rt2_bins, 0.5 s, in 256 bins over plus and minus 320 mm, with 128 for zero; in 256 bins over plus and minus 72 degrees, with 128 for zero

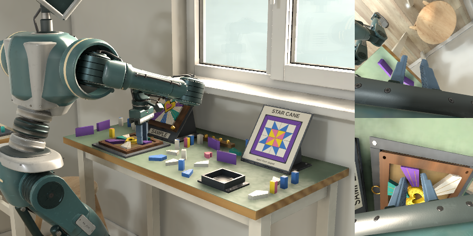R 360 -50 32, -1 0 -100, -92 -40 1, 29. L 290 398 154, 0 -1 -100, 80 60 -1, 28. Base. Camera -763 -1481 572, 65 72 -25, 74 -68 -2

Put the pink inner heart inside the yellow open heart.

0 133 115 140 128 128 126 168 128 128 128 128 128 128 191 128 128 128
